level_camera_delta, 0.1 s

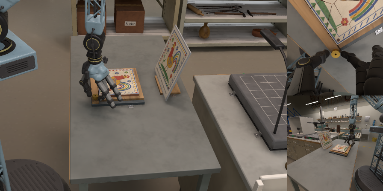R -153 958 1328, 0 100 0, 88 0 -47, 35, tips 0 -30 176, 30 115 165, 0 28 178, -30 115 165. Base. Camera 1013, 4 58 81, 100 -7 0

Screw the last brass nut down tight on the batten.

R500500500500500500490t500505500i500510492m500494500r500510492 B500500500
